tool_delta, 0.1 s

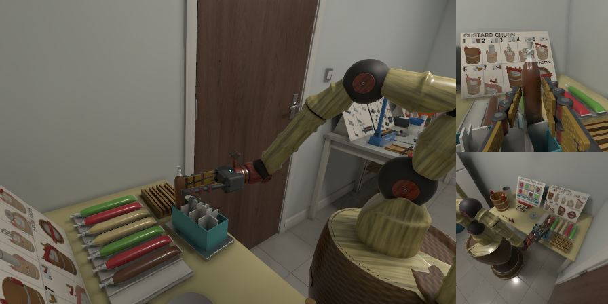R -99 394 674, -89 5 -46, -46 -2 89, 34. Base. Camera 540, 3 37 93, 100 -7 0

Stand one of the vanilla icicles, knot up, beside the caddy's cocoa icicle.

R508500493501499499503 B500500500
